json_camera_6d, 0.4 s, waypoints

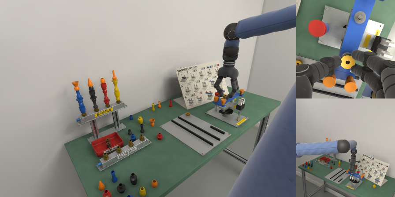R 464 -25 1046, 7 89 44, 75 24 -61, 17, tips 0 -19 176, 15 21 177, -15 21 178. Base. Camera 1495, -7 -89 -44
{"arm": {"position": [0.464, -0.025, 1.046], "rotation": [0.652, -0.377, 0.658, 0.755, 0.240, -0.611], "gripper": 0.017, "thumb": [0.000, -0.019, 0.176], "index": [0.015, 0.021, 0.177], "middle": [-0.015, 0.021, 0.178]}, "base": [0.000, 0.000, 0.000]}

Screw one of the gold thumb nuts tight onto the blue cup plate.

{"arm": {"position": [0.464, -0.029, 1.043], "rotation": [0.652, -0.377, 0.658, 0.755, 0.240, -0.611], "gripper": 0.003, "thumb": [0.000, -0.011, 0.174], "index": [0.015, 0.016, 0.177], "middle": [-0.015, 0.014, 0.176]}, "base": [0.000, 0.000, 0.001]}
